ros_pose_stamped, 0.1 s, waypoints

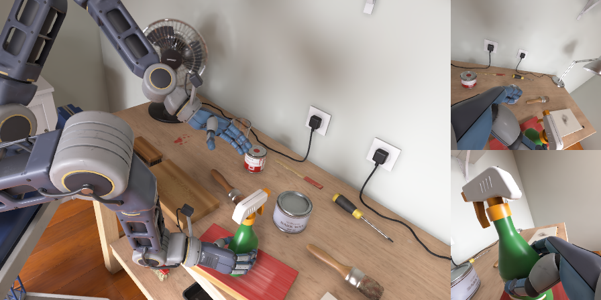R 787 -2 101, 69 63 -35, 70 -71 11, 46, tips 12 6 104, 17 65 106, 3 64 106, -11 63 102. L 735 97 313, 51 -77 -38, -67 -64 38, 81, tips 13 22 96, 17 -101 97, 3 -102 98, -11 -102 95. Camera 699 -515 752, 3 81 -59, 100 3 9
right_pose: {position: {x: 0.7875, y: -0.0023, z: 0.1007}, orientation: {x: -0.747, y: -0.341, z: -0.542, w: 0.176}}
right_gripper: {position: 0.0458}
right_thumb: {thumb_x: 0.0123, thumb_y: 0.0058, thumb_z: 0.1045}
right_index: {index_x: 0.0174, index_y: 0.0645, index_z: 0.1056}
right_middle: {middle_x: 0.0028, middle_y: 0.0640, middle_z: 0.1057}
right_ring: {ring_x: -0.0105, ring_y: 0.0631, ring_z: 0.1021}
left_pose: {position: {x: 0.7352, y: 0.0968, z: 0.3128}, orientation: {x: 0.800, y: -0.228, z: 0.422, w: 0.360}}
left_gripper: {position: 0.0806}
left_thumb: {thumb_x: 0.0127, thumb_y: 0.0223, thumb_z: 0.0961}
left_index: {index_x: 0.0174, index_y: -0.1009, index_z: 0.0970}
left_middle: {middle_x: 0.0033, middle_y: -0.1019, middle_z: 0.0976}
left_ring: {ring_x: -0.0106, ring_y: -0.1019, ring_z: 0.0950}

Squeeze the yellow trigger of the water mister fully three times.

right_pose: {position: {x: 0.7811, y: -0.0076, z: 0.1027}, orientation: {x: -0.748, y: -0.341, z: -0.541, w: 0.177}}
right_gripper: {position: 0.0806}
right_thumb: {thumb_x: 0.0122, thumb_y: -0.0097, thumb_z: 0.1029}
right_index: {index_x: 0.0174, index_y: 0.0886, index_z: 0.1035}
right_middle: {middle_x: 0.0030, middle_y: 0.0856, middle_z: 0.1047}
right_ring: {ring_x: -0.0105, ring_y: 0.0823, ring_z: 0.1021}
left_pose: {position: {x: 0.7352, y: 0.0972, z: 0.3129}, orientation: {x: 0.800, y: -0.228, z: 0.422, w: 0.360}}
left_thumb: {thumb_x: 0.0126, thumb_y: 0.0240, thumb_z: 0.0958}
left_index: {index_x: 0.0174, index_y: -0.1015, index_z: 0.0962}
left_middle: {middle_x: 0.0034, middle_y: -0.1020, middle_z: 0.0975}
left_ring: {ring_x: -0.0105, ring_y: -0.1024, ring_z: 0.0946}
